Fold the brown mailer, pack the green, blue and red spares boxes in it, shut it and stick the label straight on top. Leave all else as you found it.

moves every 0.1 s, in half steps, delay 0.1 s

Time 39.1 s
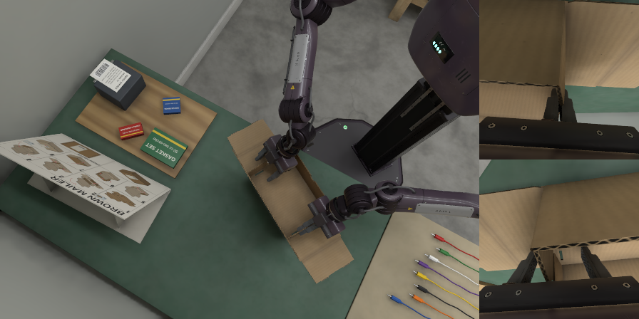C573 R532791329459588478547500412069e559705421 L559784278440574468547500412002e679721286

L503510505505502493500
L503512505508502486500
L507516508512502480500
L510520510513500474500
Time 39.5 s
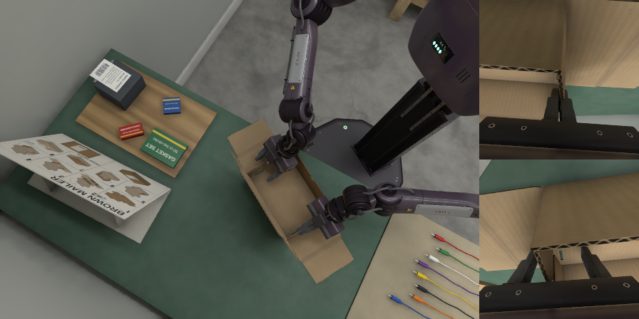C573 R532791329459588478547500412069e559705421 L558783278444577470548501412002e678722287

L517528514516498471500e472514524
L520534516516498468500
L520536516516498471500
L517534514512498477500
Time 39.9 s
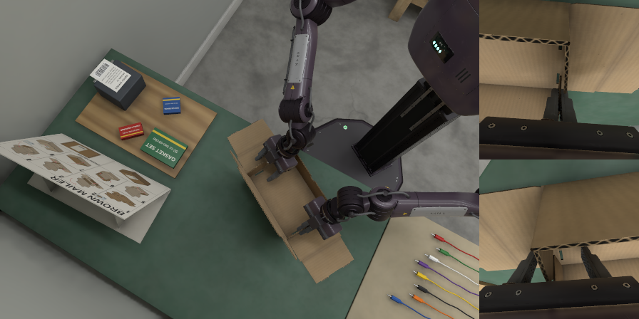C573 R532791329459588478547500412069e559705421 L559784279456586475550500413003e674723289

L513530511509498483500
hold
hold
hold
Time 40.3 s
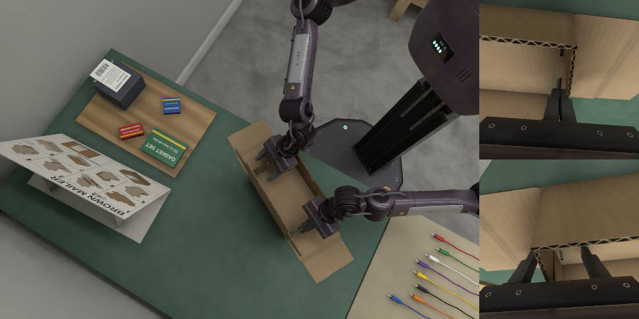C573 R532791329459588478547500412069e559705421 L560786280461589476552500414002e672724292

R503506501499500503460 L507520505502502499500
L506518506497502506500
R504506503 L503514505496502509500
L500510504496500509500
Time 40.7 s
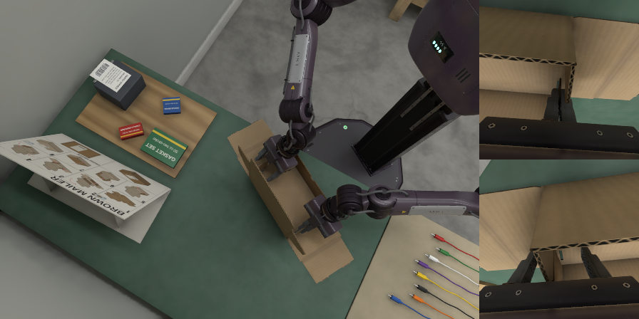C573 R532791329459588478547500412069e559705421 L561787280456586473552500414002e674723290

L499508503
R504506503498500501460 L499508503497500504500
R504506503498500501460
R502506503499500503466
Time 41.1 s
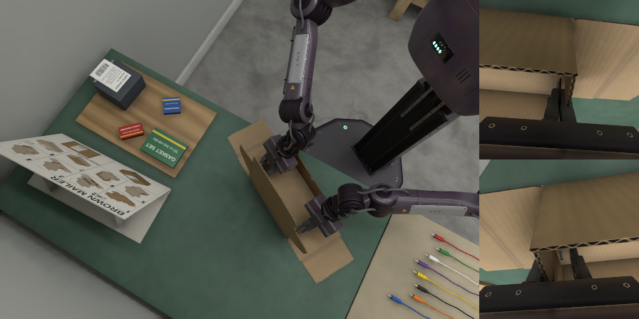C573 R532791329459588478547500412026e559705421 L561787280455585472552500415002e674723289

hold
hold
R502508503
L499508503499502503512
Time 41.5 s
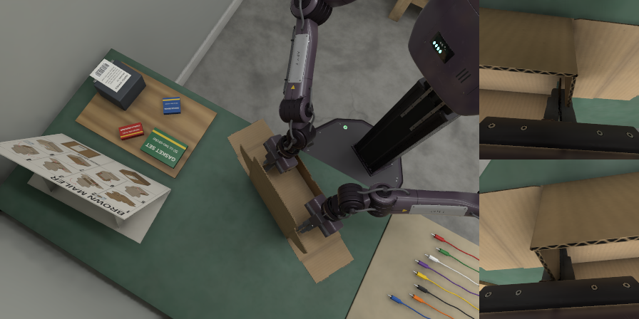C573 R532791329459588477548500412002e559705421 L561787280454585472552500415002e674723289

R502510503
R502512503
R502514503
R502516503 L504506503
L513490507
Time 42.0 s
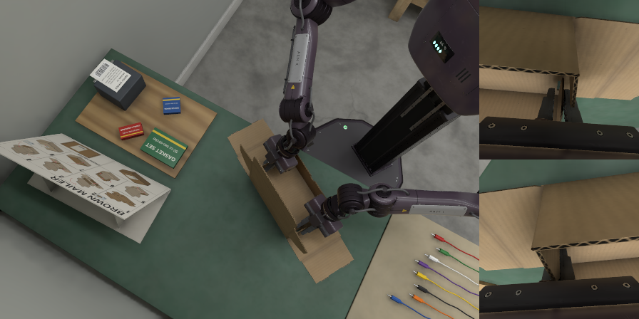C573 R532791329459588477548500412002e559705421 L560787280454584472551500414014e674723288

L520472512
L529454516
L534442511501500502486
L533444486508500502500
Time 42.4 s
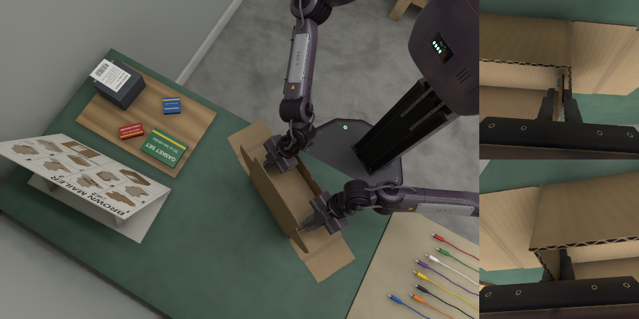C573 R533791329459588477548499412002e559705422 L564781282453584472551500414014e679722288

L530450456515502503500e537514562
L529460433521502504500e507526587
L531468423523502503500e468530586
L531472421522502502500e430526559
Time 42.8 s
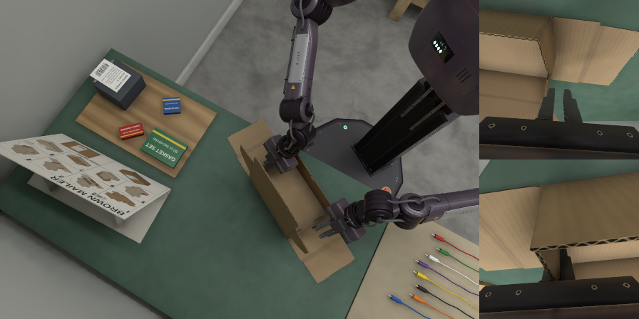C573 R533791329459588477548499412002e559705421 L571770274451585482550510414007e686724299

L530472422523502503500e426514498
R501516506498502501500 L530474422525502504500e454492430
R500516504495502498500 L533484420529502507500e492472390
R500516504489502497500 L535500419534502511500e519458386
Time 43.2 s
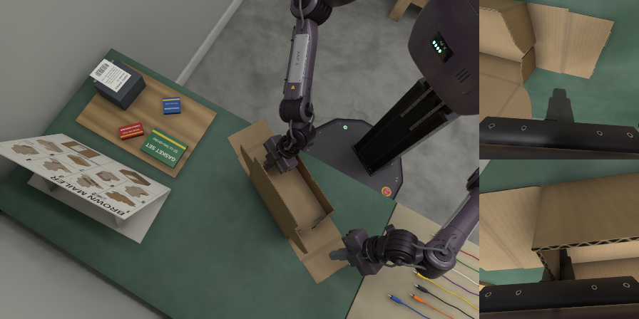C573 R533791329459588477548499412002e559705421 L578764257448585497548527417000e674726300

R500516504481502490500 L534524426538502515500e528452402
R501516506473502485500 L528542443539502522500e520454420
R501514506471502484500 L508554482541500525500e503468448
R501514506474502487500 L485554522541500525500e486482467
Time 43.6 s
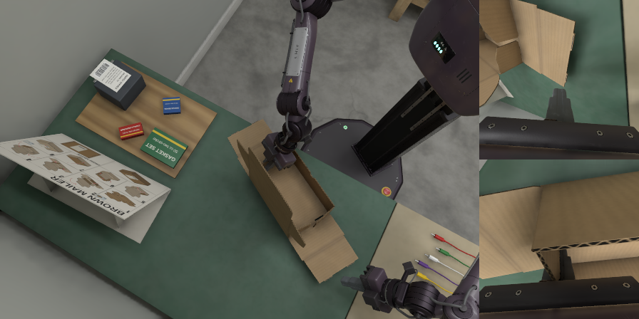C573 R533791329465587466547485413002e559704427 L585769242439576521542554427000e679717279

R502516503483502489500 L467532555535500522500e484496488
R502516503490502494500 L463500564525498516500e497502502
L474466549514498508500e518496499
L489440522505500502540e532484487
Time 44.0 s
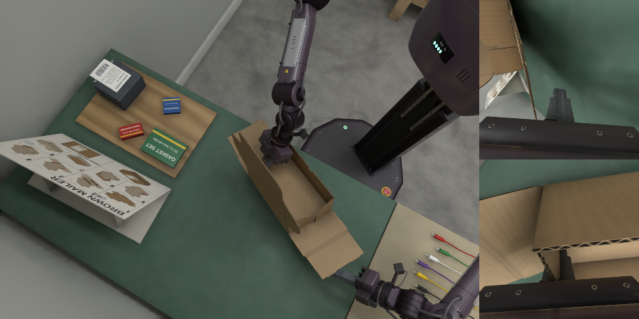C573 R532791329472585455546470416002e559703433 L579776250428557539532577445000e677715276

L496434509500500500540e531480483
R504516503500502500500 L494442510500500500540e528480484
R504516503507502505500 L488458520498500501540e517490493
R504516503517502511500 L483476530497502499540
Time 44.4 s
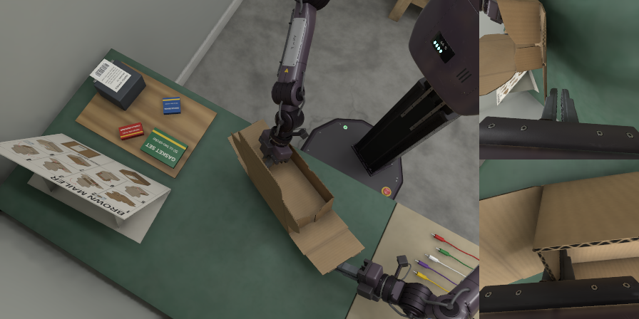C573 R532791329472584454545470416002e559703433 L578763254427556540531579447013e684711273

R504518503524502514500 L477504538496500497540
R504518503528502517500 L475524541496500497528
R502518503531502519500 L472534552e481528531
R502518503528502517500 L468532557e477530536
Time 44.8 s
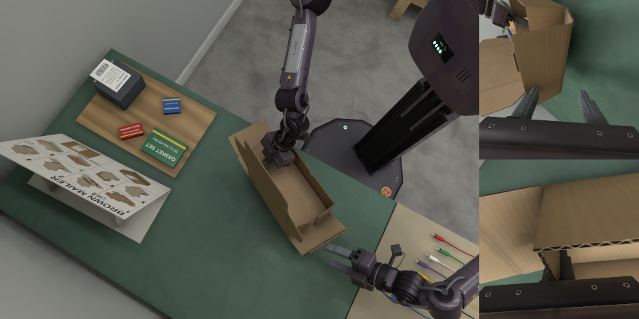C573 R532791329465587466547485413002e559704427 L573763261428558538533577445069e684713275

L467522560
R501516506 L463510562
L466512558497500499500
L471516551495500498497
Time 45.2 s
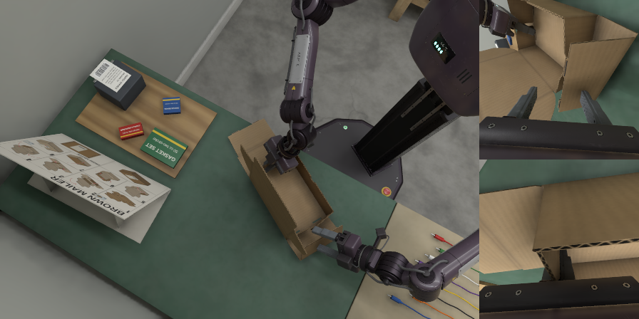C573 R533791329459588477547499412002e559705421 L566768273428558538533577444070e680718282

R501516506501500502500 L477520545490500494500
L480522538482500487490
L484530537473502481500
L486534533466502476484
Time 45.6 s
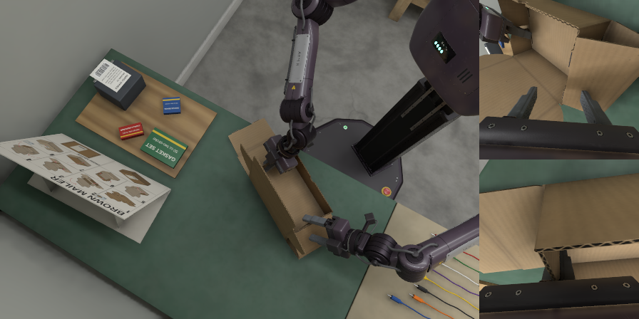C573 R532791329458588478547500412002e559705421 L562770280431566531537568437067e679720285

L490540528459502472500
L491546525457502471500
L492556523456502470500
L493566520460502470490
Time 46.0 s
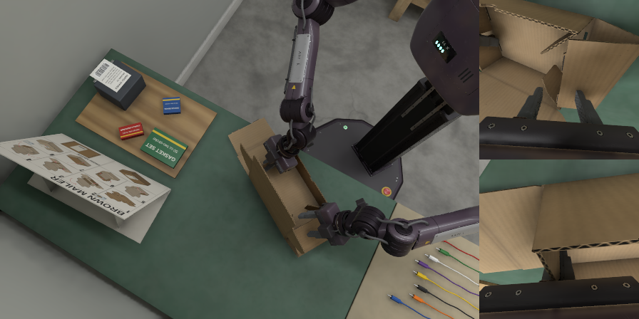C573 R532791329458588478547500412002e559705421 L560774282446584503548534419052e675721284

L495576516469502474500
L495584516480504481490
L499540494
L510522492500500500489
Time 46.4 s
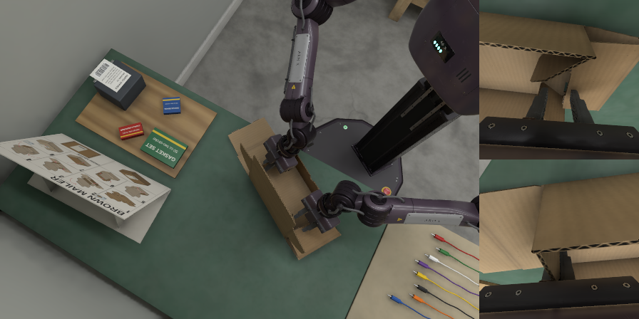C573 R532791329458588478547500412002e559705422 L559785284463590479551500414034e666720281

L512510489
L508504489502500499489
L507498487500500500500
L506496490500500500495
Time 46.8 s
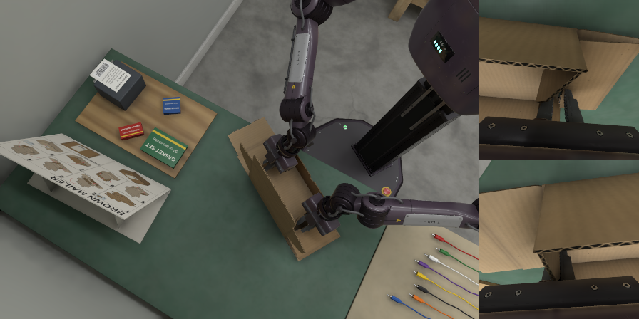C573 R532791329458588477547500412002e559705422 L561788282464591478551500414011e667719281

hold
hold
hold
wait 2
L499500498
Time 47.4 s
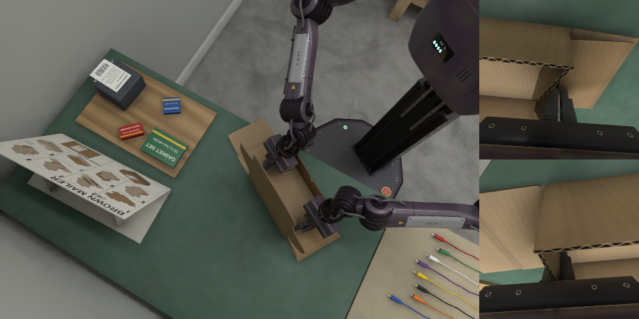C573 R532791329458588477547500412002e559705422 L562787281464591478551500414003e668719280

hold
hold
L500498500500500500495
L502486499
L503472498
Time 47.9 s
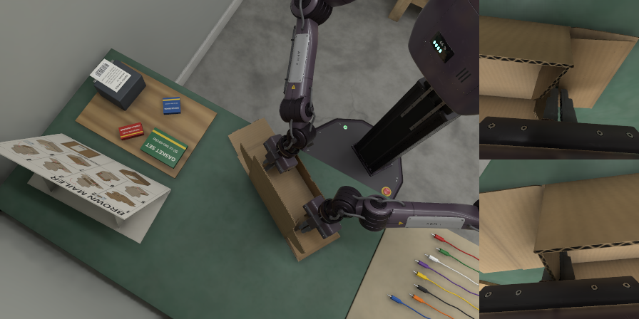C573 R532791329458588477547500412002e559705422 L562787280464591478551500414003e668719280

L503456494501500502500
L505444488504502503500e509506511
L508436482509502504500e510512522
L511434471513502507500
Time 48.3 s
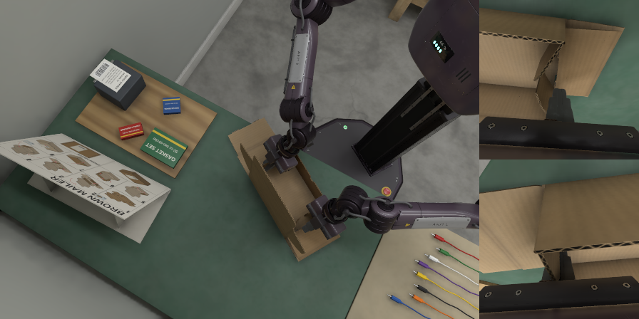C573 R532791329458588477547500412002e559705421 L563778279462590480550502414000e670720282

L519442460517502511500
L526454451523502512500
L533474440526502513500
L539490430528502514500
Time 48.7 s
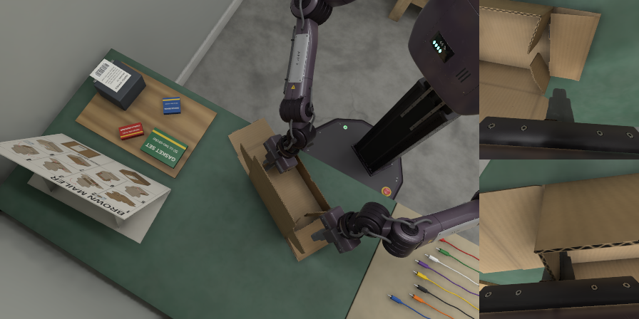C573 R532791329458588477547500412002e559705421 L566765271455589492548517414000e672723289

L543500426532500516500e525480463
L542504427530500517500e536466441
L534502438525500516500e532464443
L524500457517500511500e521470456
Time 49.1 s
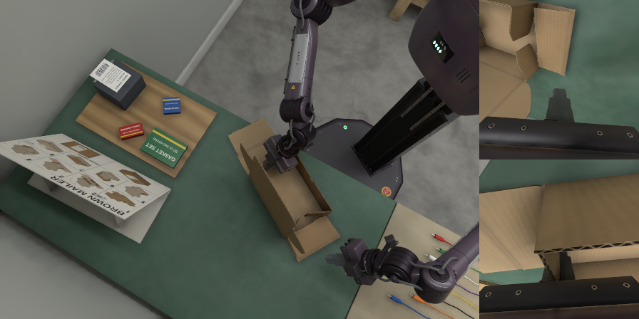C573 R532791329458588477547500412002e559705422 L575765255445583512544541420000e678719282

L512500480510500506500e510482476
hold
L498500501
hold
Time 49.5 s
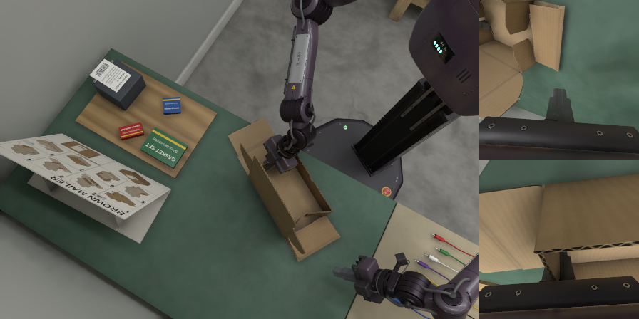C573 R532791329458588477547500412002e559705422 L579765249440578519542551425000e681715276

hold
Le512484480
Le524464461
Le525454454
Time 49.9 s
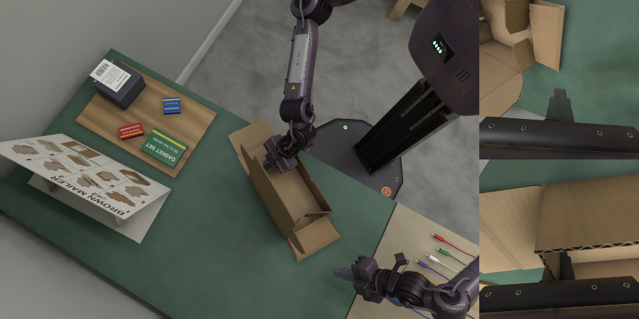C573 R532791329458588477547500412002e559705422 L578765249441578519542550424000e682714275

Le520454454
Le517452456
Le513450458
Le508450461
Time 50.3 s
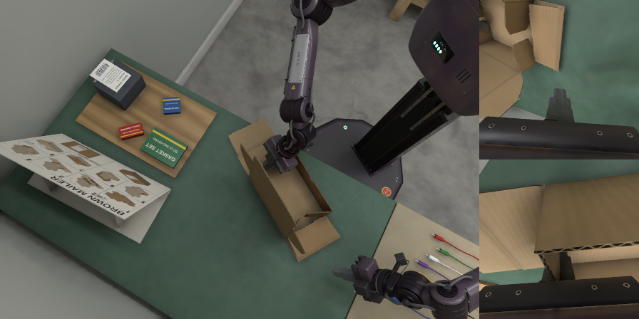C573 R532791329458588477547500412002e559705422 L578765249441578519542550424000e687703265

Le504460470
hold
hold
hold
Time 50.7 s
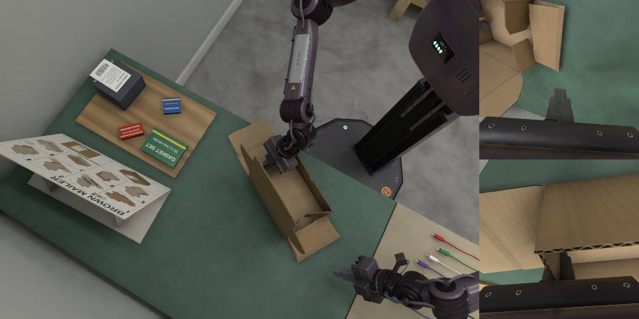C573 R532791329458588477547500412002e559705421 L578765249441578519542550424000e689695259

L489504522489500497500
L479510544475498496500
L466514567462496494500
L457516579455496493500
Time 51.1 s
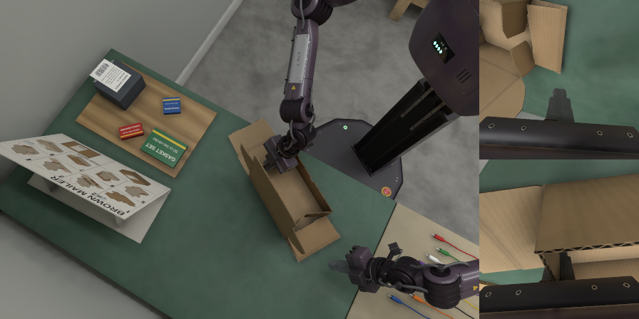C573 R532791329458588477547500412002e559705422 L575767255442581509544540419000e689697260

L454516583452496492500
L458518581453496494500e458544528
L466528567462496498500e457530517
L476542552473496501500e457520510
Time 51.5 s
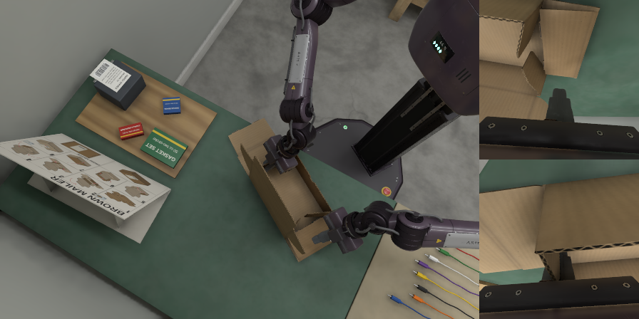C573 R532791329458588477547500412002e559705421 L566771273446582479547509412000e682706266

L485554536483498503500e463514507
L489558525490500506500
L488546523
L487528526498500505500
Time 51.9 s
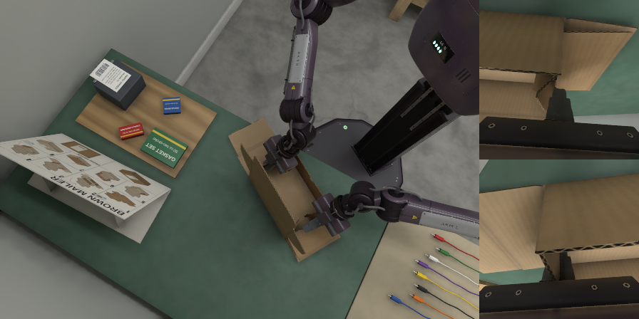C573 R532791329458588477547500412002e559705421 L562782280445577469548500412000e674710268

L485512527
L486506524
L488502520
L493500516
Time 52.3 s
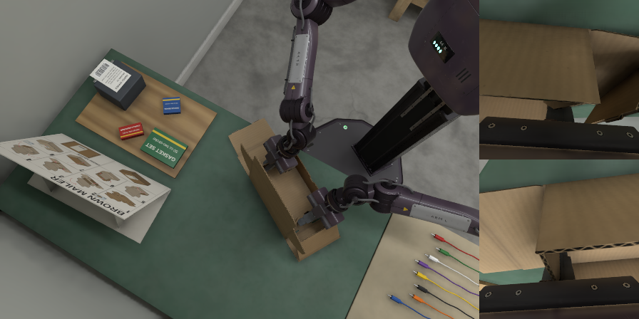C573 R532791329458588477547500412002e559705421 L559785285443576469548500412000e670713271

hold
L499496503
L502480499
L506458499
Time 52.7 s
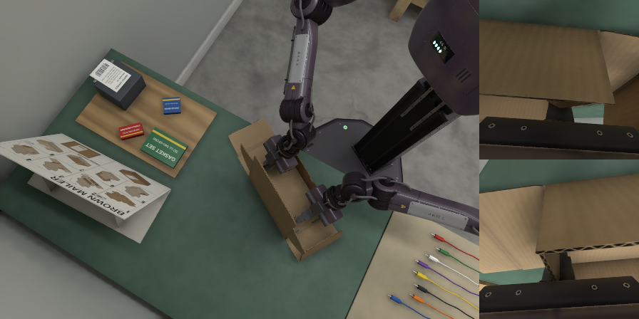C573 R532791329458588477547500412002e559705421 L558784287443576469548500412000e669714272

L510438497
L512426493
L517432472503500496500
L522448449504500495500e541488496
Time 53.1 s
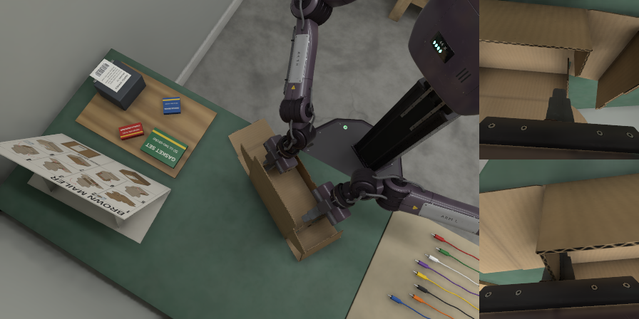C573 R532791329458588477547500412002e559705421 L561771286443576470548501412000e673711269

L527470433515500498500e546488497
L531486428525502500500e546488500
L536498425536504503500e539484496
L539504426546506504500
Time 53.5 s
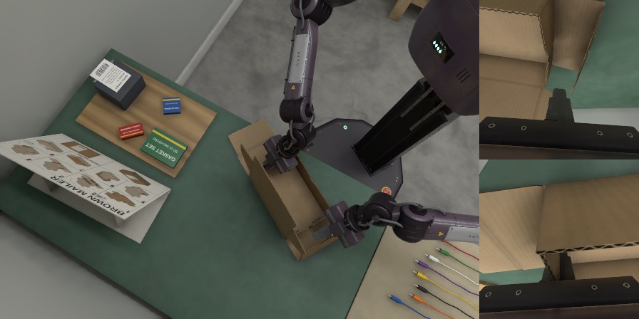C573 R532791329458588477547500412002e559705421 L567764271443580481547512413000e683708269

L542506427549506505500
L540502428549506505500
L531500441541506504500
L521496456530504504500
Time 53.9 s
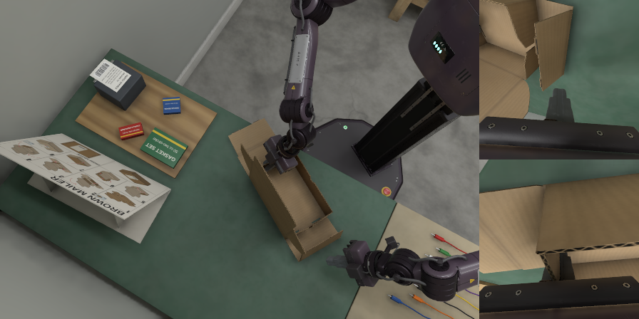C573 R532791329458588477547500412002e559705421 L575766254440579512543544421000e689702265

L512498477517502502500
hold
hold
hold
